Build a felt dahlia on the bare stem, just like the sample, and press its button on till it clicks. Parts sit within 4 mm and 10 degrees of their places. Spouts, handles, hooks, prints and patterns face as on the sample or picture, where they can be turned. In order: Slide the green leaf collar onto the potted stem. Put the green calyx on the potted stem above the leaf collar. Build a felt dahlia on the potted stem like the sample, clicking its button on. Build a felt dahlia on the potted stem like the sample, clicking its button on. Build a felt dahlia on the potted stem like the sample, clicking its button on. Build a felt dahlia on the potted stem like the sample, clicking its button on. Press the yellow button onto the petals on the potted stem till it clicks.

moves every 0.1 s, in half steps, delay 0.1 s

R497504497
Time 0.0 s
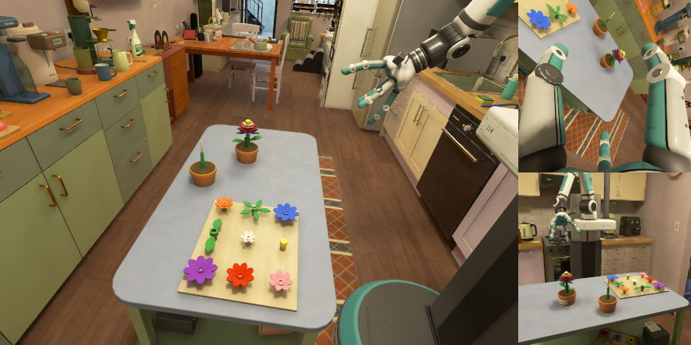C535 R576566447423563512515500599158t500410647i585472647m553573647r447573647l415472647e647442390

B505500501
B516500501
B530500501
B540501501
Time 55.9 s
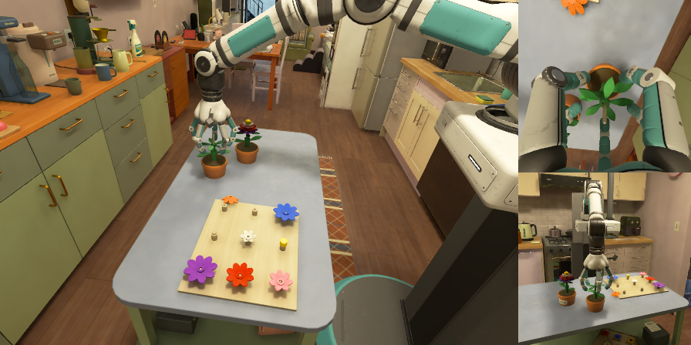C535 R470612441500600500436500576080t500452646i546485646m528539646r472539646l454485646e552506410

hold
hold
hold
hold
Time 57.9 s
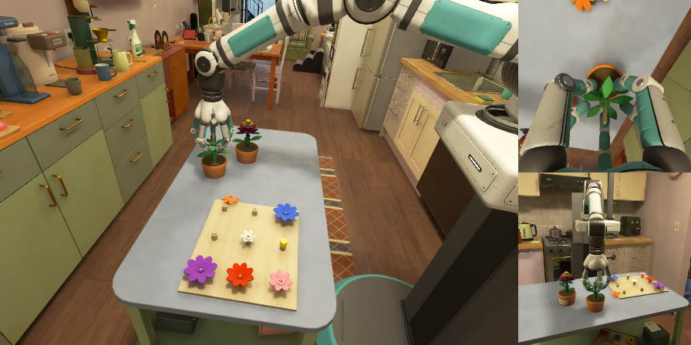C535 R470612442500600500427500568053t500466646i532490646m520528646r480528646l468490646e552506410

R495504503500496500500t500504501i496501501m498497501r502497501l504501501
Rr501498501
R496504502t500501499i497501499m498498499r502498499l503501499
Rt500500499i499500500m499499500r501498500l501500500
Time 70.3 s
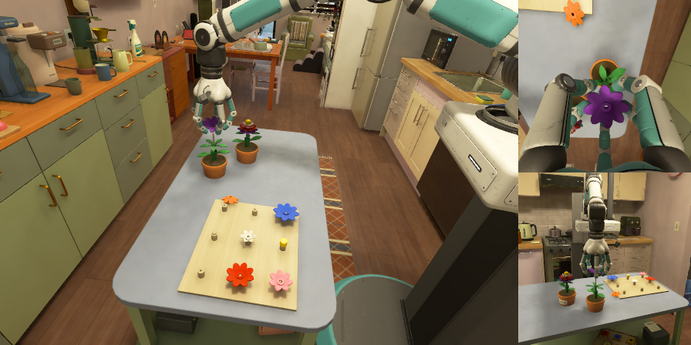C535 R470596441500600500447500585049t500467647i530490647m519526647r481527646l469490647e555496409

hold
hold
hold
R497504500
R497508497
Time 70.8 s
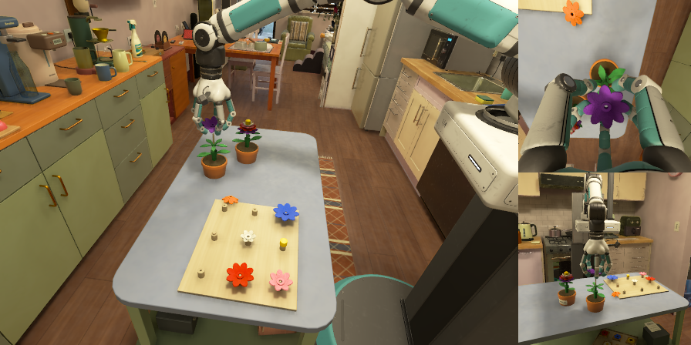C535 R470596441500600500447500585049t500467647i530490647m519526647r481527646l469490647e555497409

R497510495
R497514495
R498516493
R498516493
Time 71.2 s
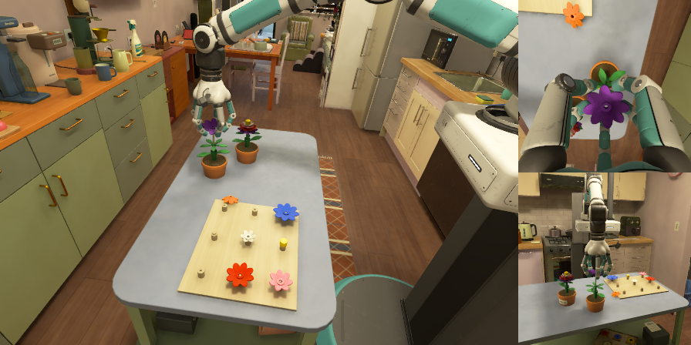C535 R470597440500600500447500585049t500467647i530490647m519526647r481527646l469490647e555497408

R497514495
R497514497
R496512502
R495510506
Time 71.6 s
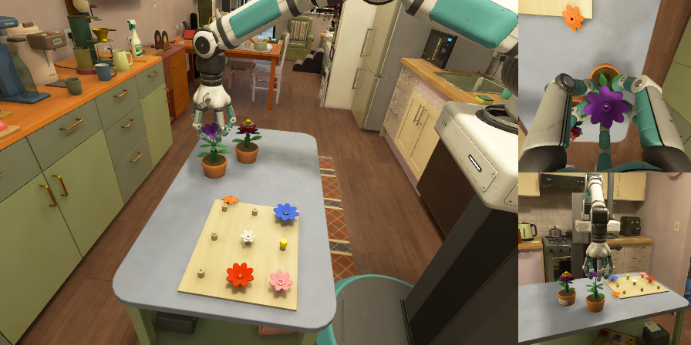C535 R470600438500600500447500585049t500467647i530490647m519526647r481527646l469490647e554497407

R496508507
R496508507
R496510505
R496512502
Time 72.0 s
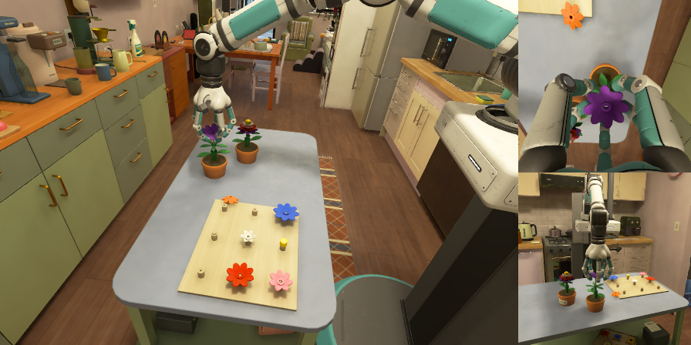C535 R470601439500600500447500585049t500467647i530490647m519526647r481527646l469490647e554499408

R496512502
R496510502
hold
hold
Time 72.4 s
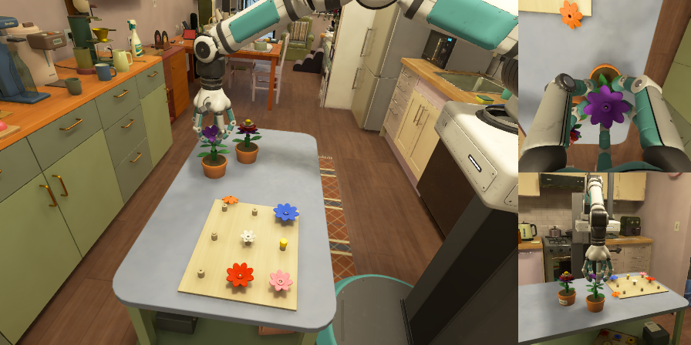C535 R470603439500600500447500585049t500467647i530490647m519526647r481527646l469490647e554499408

hold
hold
R497506503t500497500i504499500m502503500r498502500l497499500
R496510505t500493500i507498500m504506500r496505500l493498500
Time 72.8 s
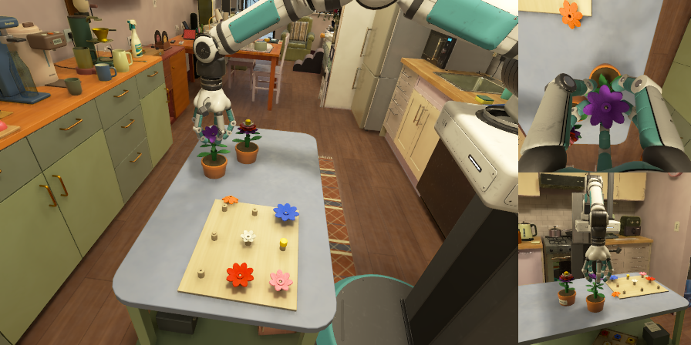C535 R470603439500600500447500585049t500467647i530490647m519526647r481527646l469490647e554499408

R494514508t500490500i510497500m506508500r494508500l490497500
R494516511t500489500i511496500m506509500r493509500l489496500
R495518509t500491500i510497500m506508500r494508500l490497500
R495518509
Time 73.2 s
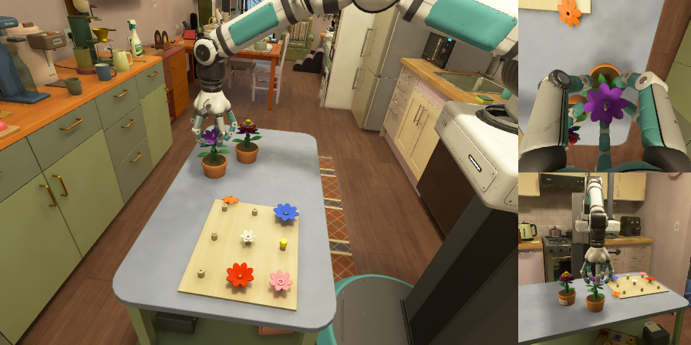C535 R470605440500600500447500585068t500458647i539487647m525533647r476534647l461487647e553501409

R494514508
R495510506
hold
hold
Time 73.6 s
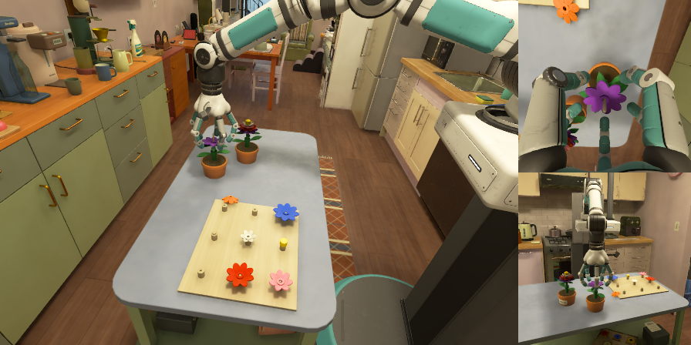C535 R470607441500600500447500585080t500452647i546485647m528539647r472539647l454485647e553503409

R496504502
hold
hold
hold
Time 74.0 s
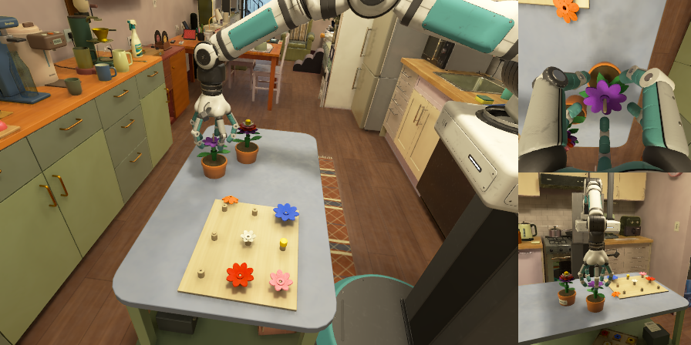C535 R470607441500600500447500585080t500452647i546485647m528539647r472539647l454485647e553503409

hold
hold
hold
hold
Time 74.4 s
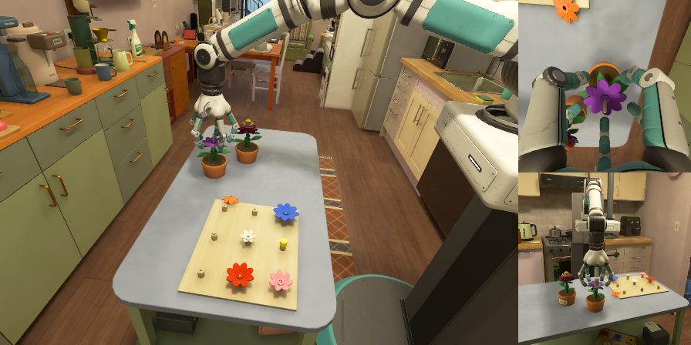C535 R470607441500600500447500585080t500452647i546485647m528539647r472539647l454485647e553503409

hold
hold
R496494502t500504500i496501500m498497500r502497500l503501500
R496480502t500502500i497501500m498498500r501498500l502500500
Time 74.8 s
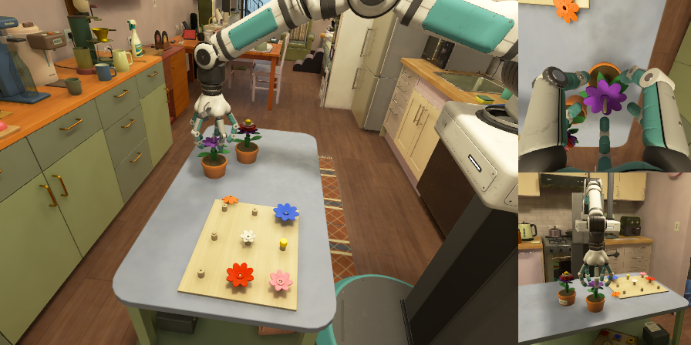C535 R470607441500600500447500585080t500452647i546485647m528539647r472539647l454485647e553503409

R497466497t500506499i492502499m495494499r505494499l508502499
R500460490t500502500i498501500m499498500r501499500l502501500
R505460478t500503499i497501499m498498499r502498499l503501499
R509468466500502503500t500500501i501500500m500501500r500500501l500500501
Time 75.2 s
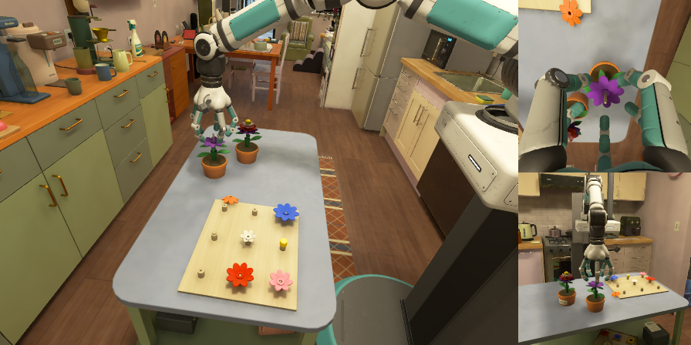C535 R470600440500600500447500585070t500457646i541487646m525535646r475535646l459487646e555498408

R511482455
R514494445499500502500t500499500i501500500
R516502436497500503500
R519504430499500504500
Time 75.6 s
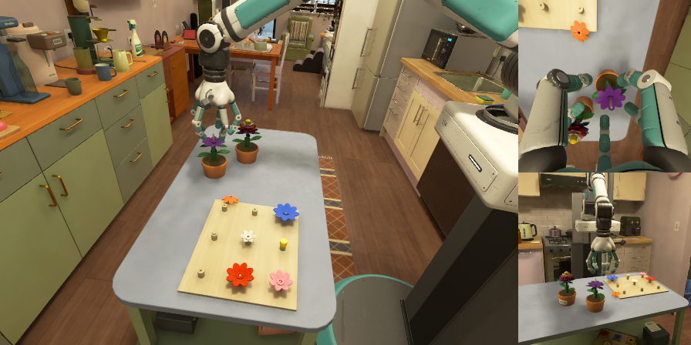C535 R473595428497600500448499585070t500457647i541487646m525535646r475535647l459487647e559485402

R522504423499500504500
R525504417496498505500
R528504412496500505500
R528504409497500503500
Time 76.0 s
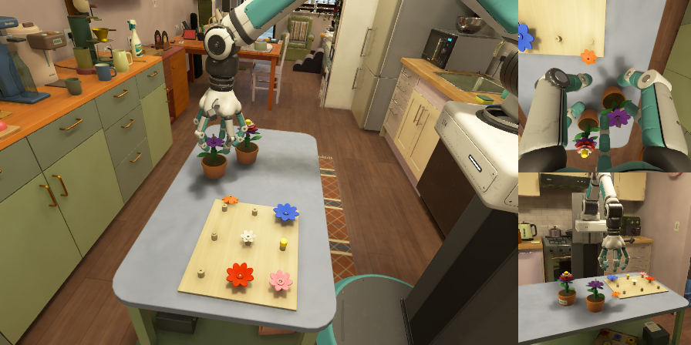C535 R478595413494600499447498585071t500457646i541487646m525535646r475535647l459487647e562478395

R529502405497500503500
R527502404496500505500
R530504403498500506500
R530504403
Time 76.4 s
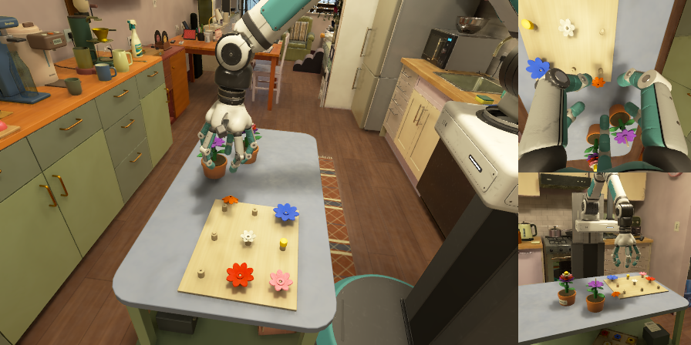C535 R484595391490599498448497585071t500457646i541487646m525535646r475535647l459487647e566470386

R529502405497500503500
R526504408496500505500
R527506411496500505500
R526508415496500505500
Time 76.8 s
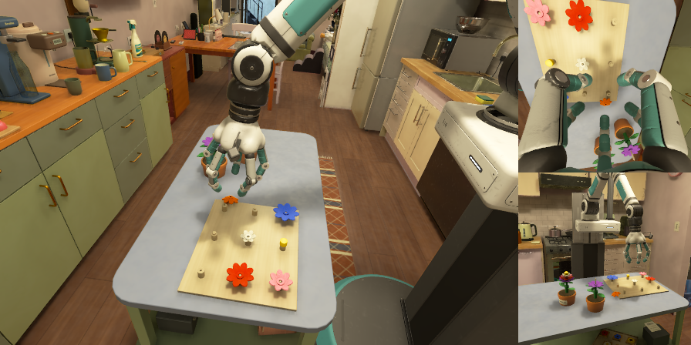C535 R491595370487599497448496585071t500457646i541487646m525535646r475535647l459487647e571465376

R524524421498500506500
R521542427
R521556434497498503500
R517564441
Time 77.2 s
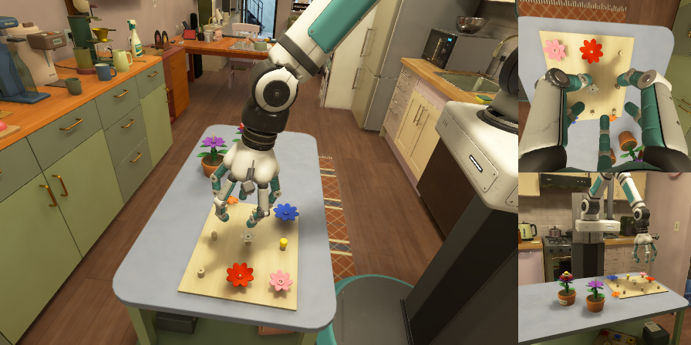C535 R497601350483598496448494585071t500457646i541487646m525535646r475535647l459487647e571466366

R514568452497500503500
R510564462
R508548475499500502500
R503532487499500502500
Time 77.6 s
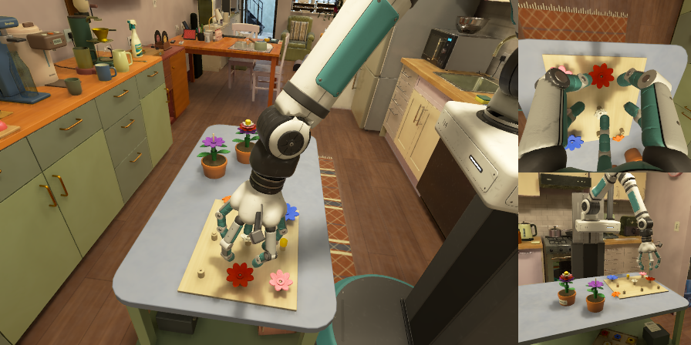C535 R500613340481598495448494585071t500457646i541487646m525535646r475535647l459487647e567471361

R499518494
hold
hold
hold
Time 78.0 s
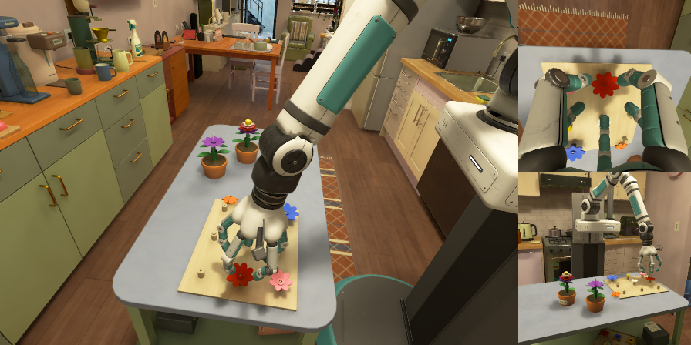C535 R501617338480598494448494585071t500457646i541487646m525535646r475535647l459487647e566474359

hold
hold
R499502504
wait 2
R499502502
hold
R499504502
R496510502501500496500
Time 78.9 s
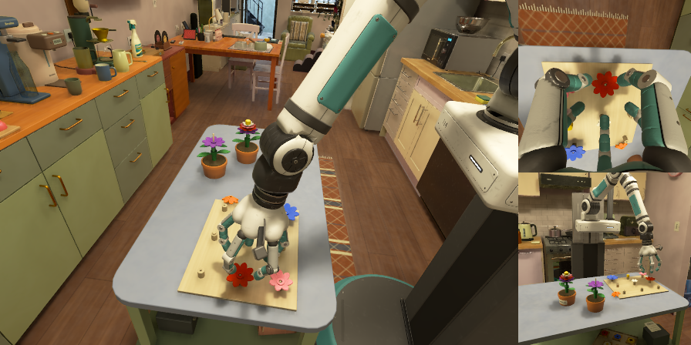C535 R501617338480598494448494585071t500457646i541487646m525535646r475535647l459487647e566474359

R493516502502500491500
R489526501503500487500
R487536500504500485500
R486542499506500484500
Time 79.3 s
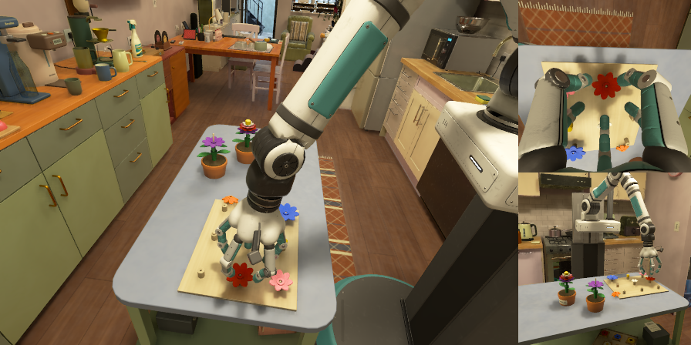C535 R500620338486599496448496585071t500457646i541487646m525535646r475535647l459487647e563477358

R487544497506498484500
R488542498504500485500
R491538498503500490500
R494530501
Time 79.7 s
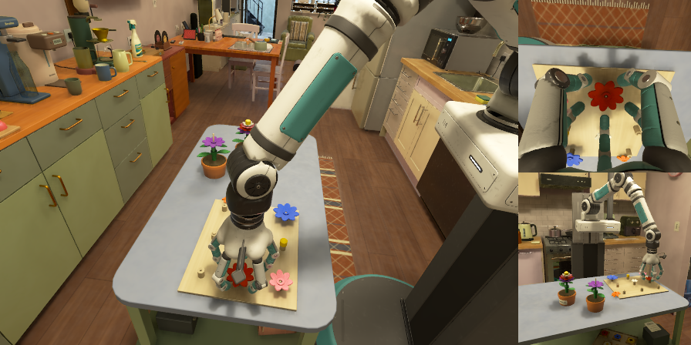C535 R498629337498600500447499585071t500457646i541487646m525535646r475535647l459487647e557488356

R499522502
hold
hold
R496502502
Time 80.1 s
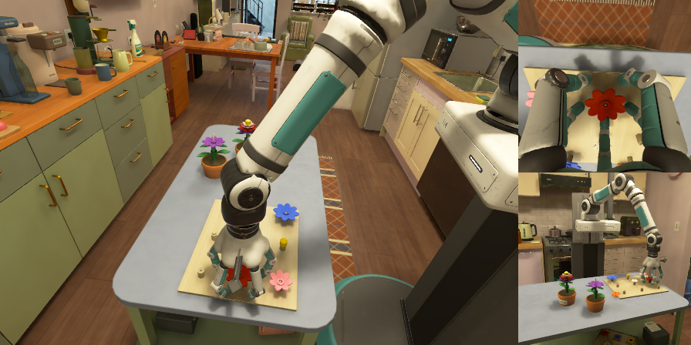C535 R498633337500600500447499585071t500457646i541487646m525535646r475535647l459487647e555492356

hold
Rt500501500i499500500m500499500r502498499l503501499
Rt500505500i496501500m498496500r504495499l506502499
Rt500508500i492502500m496493500r506492499l509503499
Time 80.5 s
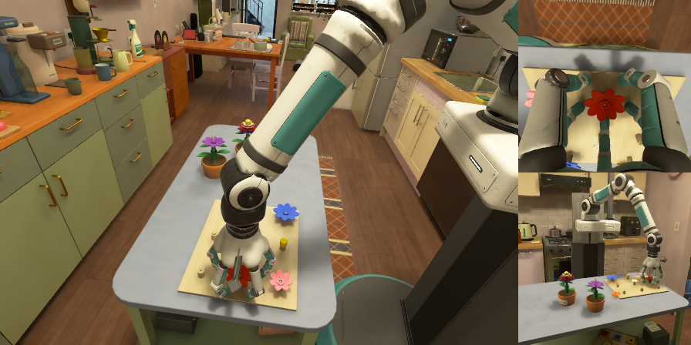C535 R497633337500600500447499585069t500457646i541487646m525535646r476534647l460487647e555492356

Rt500510500i490503500m494491500r506491500l511503500
Rt500505500i495501500m497496500r500499500l501500500
Rt500504499i495502499m497496499r503496499l505502499
Rt500501500i499500500m499500500r501499500l501501500
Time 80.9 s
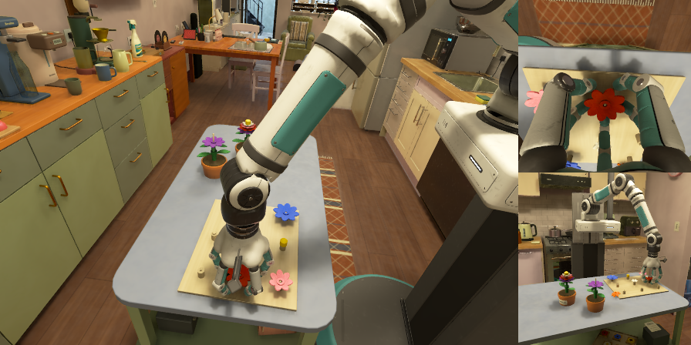C535 R498633337500600500447499585052t500466646i533489646m520527646r480527646l468489646e555492356

Rt500504500i497501500m498497500r502497500l504501500
Rt500503501i497501501m498497501
Rt500499500i499500500m500499500r500499500l501500500
Rt500503499i494502498m497495498r504495498l506502498
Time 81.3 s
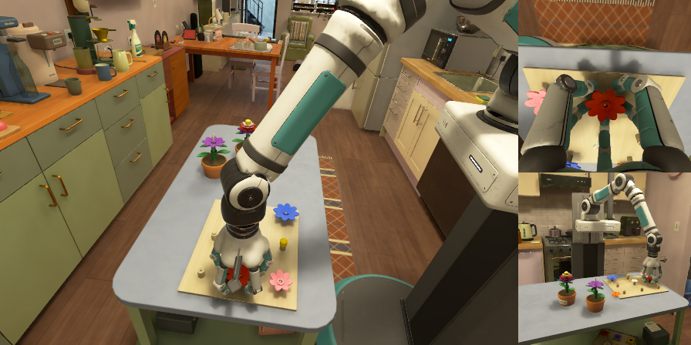C535 R498633337500600500447499585046t500469647i530490647m518525647r482525646l471490646e555492356

Rt500501500i499500500m499499500r500500501l501500500
Rt500502500i498501500m498498500r501499500l502501500
Rt500504498i494502498m496495498r503496498l505502498
Rt500500501i500500501m500501501r500501501l498500501
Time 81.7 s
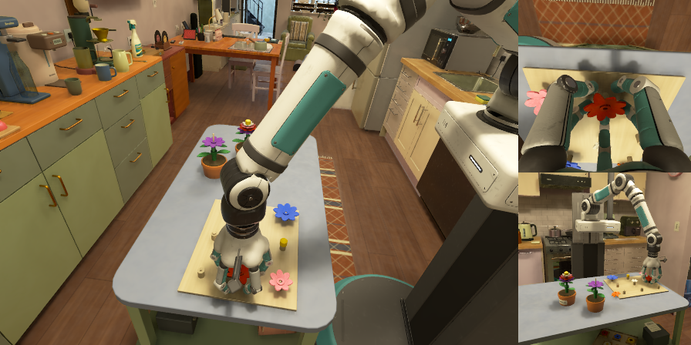C535 R498633337500600500447499585040t500471646i526491646m516522646r484523646l474492646e555492356

Rt500499501r499501501
hold
hold
Ri501500500
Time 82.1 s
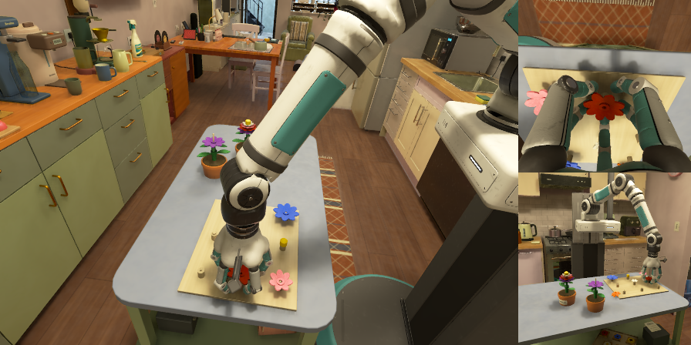C535 R498633337500600500447499585042t500471647i527491647m517524647r483523647l472491647e555492356

hold
hold
R499498502
R499492502
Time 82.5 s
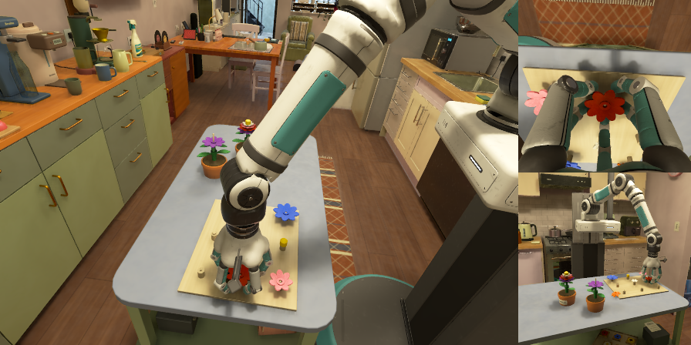C535 R498633337500600500447499585043t500471647i528491647m517524647r483523647l472491647e555492356

R496482507
R494472513
R491462524
R489456532498502499500
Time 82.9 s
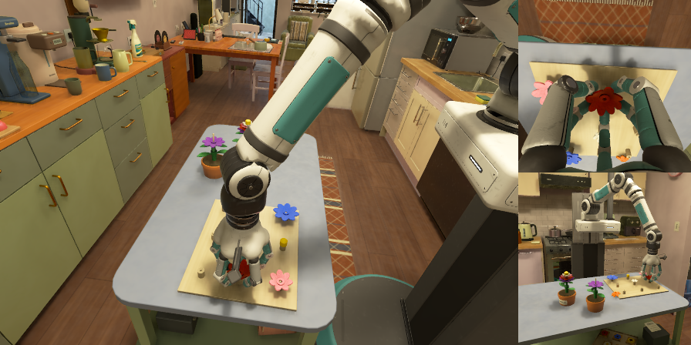C535 R497626340499600500447499585043t500471647i528491647m517524647r483523647l472491647e557487358

R487452544
R484448551
R480446562501502498500
R478446568
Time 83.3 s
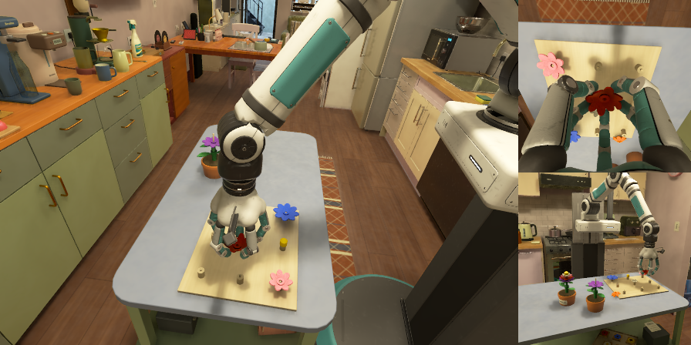C535 R495616348500600500448500585043t500471647i528491647m517524647r483523647l472491647e559481363

R477446575500502500500
R476448579500502500500
R474454585
R473458589501502498500
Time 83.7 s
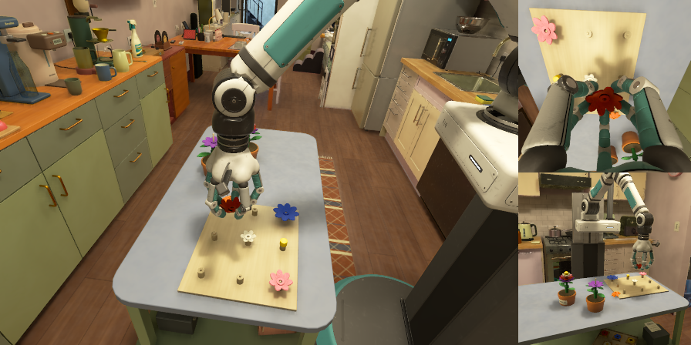C535 R490603367500600500449500586043t500471647i528491647m517524647r483523647l472491647e563474374

R474468592501504498500
R469474594
R471486595500502500500
R471494595500502500500
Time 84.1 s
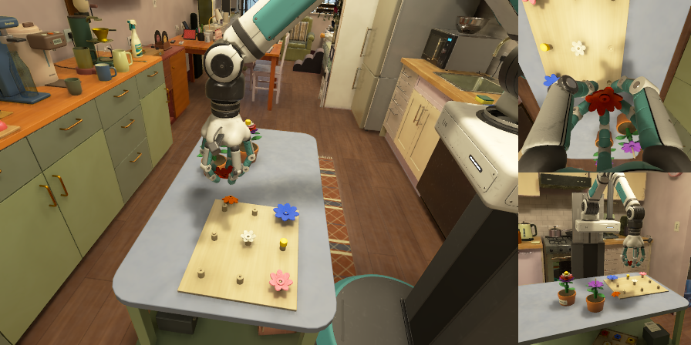C535 R485596385500600500451500587043t500471647i528491647m517524647r483523647l472491647e563474381

R471500595500502500500
R471502595
R472504594502502501500
R472504591502504501500
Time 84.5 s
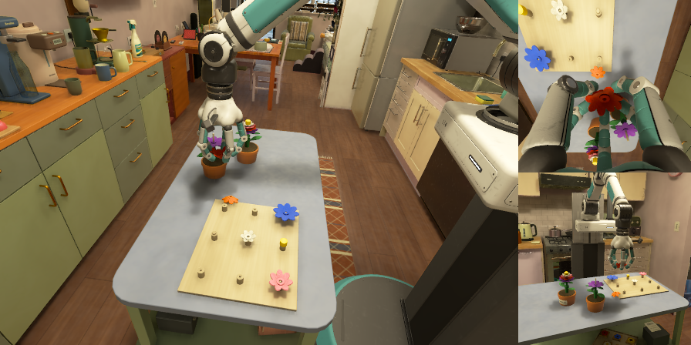C535 R479596408500600500452500588043t500471647i528491647m517524647r483523647l472491647e560480393

R473504586
R474504582500502500500
R476504576
R478504570500502500500
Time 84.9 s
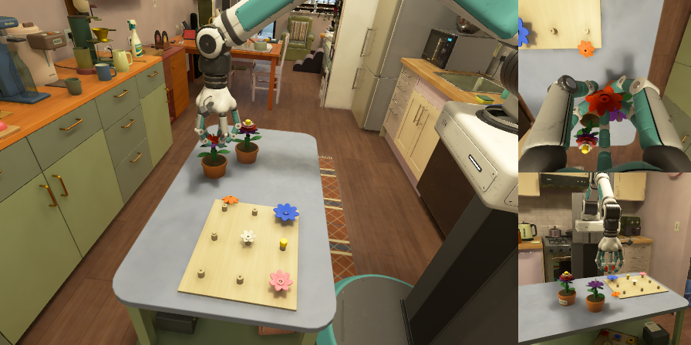C535 R475596424500600500454500589043t500471647i528491647m517524647r483523647l472491647e558485399

R479504563
R481504554502502501500
R483502546
R485502537
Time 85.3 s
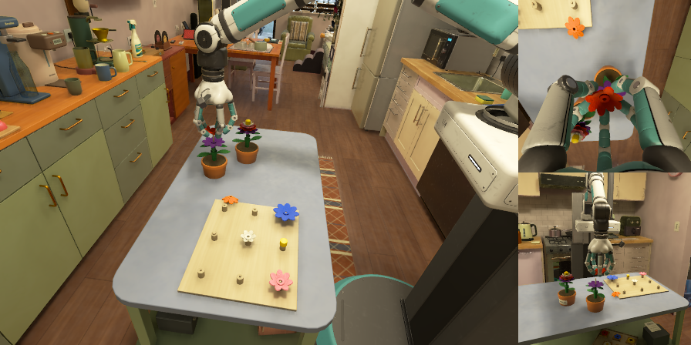C535 R471596438500600500455500589043t500471647i528491647m517524647r483523647l472491647e556493407

R488504527
R493506518
R494504511500502500500
hold
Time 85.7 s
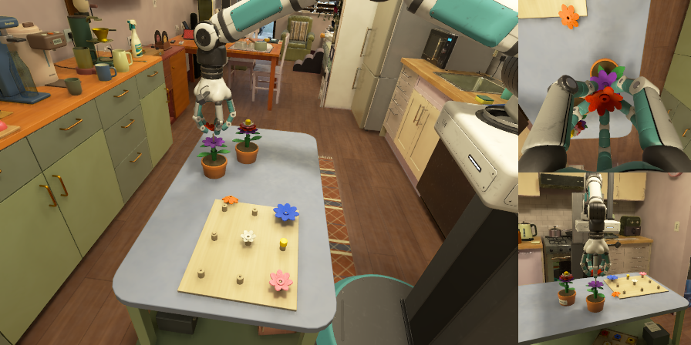C535 R470596442500600500455500589043t500471647i528491647m517524647r483523647l472491647e555496409

hold
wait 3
R494504501
hold
hold
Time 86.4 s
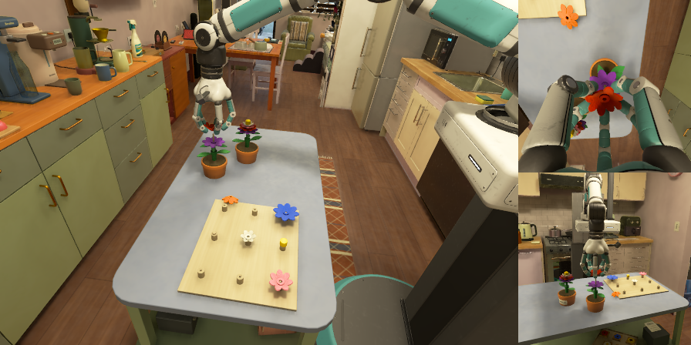C535 R470596442500600500456500590043t500471647i528491647m517524647r483523647l472491647e555496409

hold
R496504502
R494506501
hold
R494508501
R493508502
R493510502
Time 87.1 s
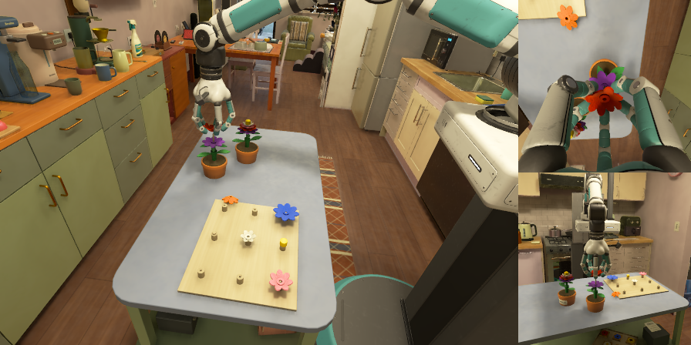C535 R469597441500600500456500590043t500471647i528491647m517524647r483523647l472491647e555497409

R494508501
R494508501
R495508503
R495510506
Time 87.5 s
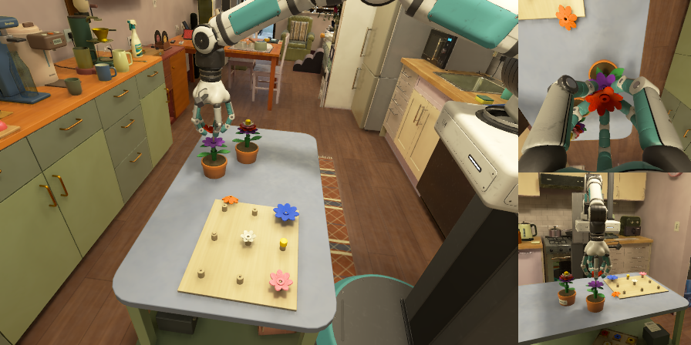C535 R469598441500600500456500590043t500471647i528491647m517524647r483523647l472491647e555498408

R496510507
R498510506
R497510503
R496512502
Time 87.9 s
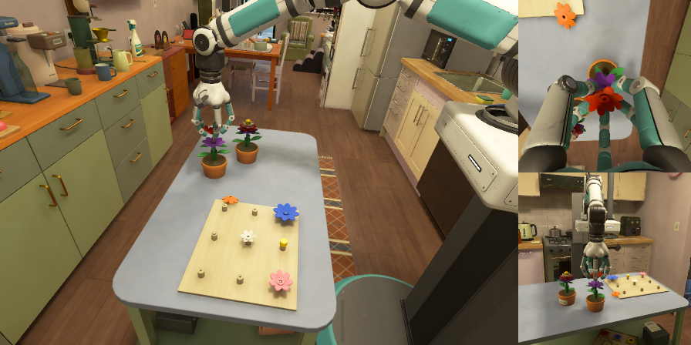C535 R469599442500600500456500590043t500471647i528491647m517524647r483523647l472491647e554499409

R496512502
R496510502
hold
hold
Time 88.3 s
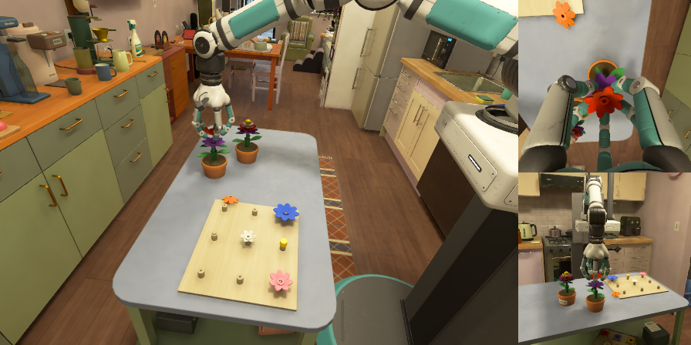C535 R469601442500600500456500590043t500471647i528491647m517524647r483523647l472491647e554500409

hold
hold
R496504502t500497500i503499500m502502500r498503500l497499500
R496506502t500493500i506498500m504505500r496506500l494498500
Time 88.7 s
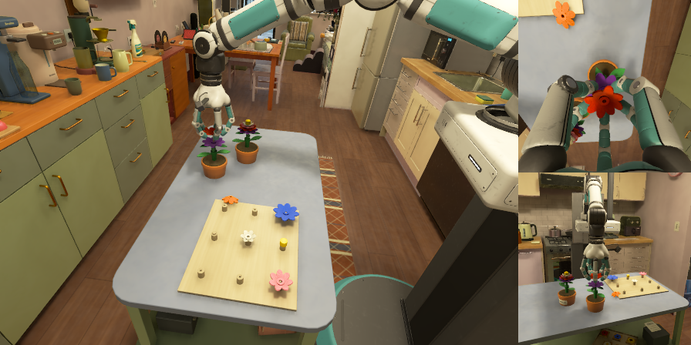C535 R469601442500600500456500590043t500470647i528491647m517524647r483523647l472491647e554500409

R496510502t500491500i509497500m506508500r494508500l491497500
R497510500t500489500i511496500m507509500r493509500l489496500
R497510500r495507500l492497500
R497510500
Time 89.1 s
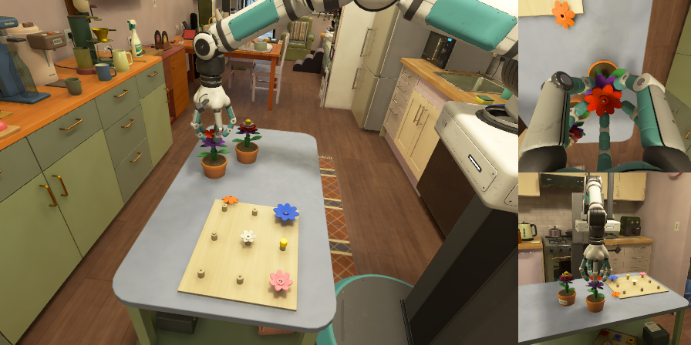C535 R469602442500600500456500590061t500461647i536488647m522531647r478531647l464488647e554500409

R497510503
hold
R496506502
R496504502
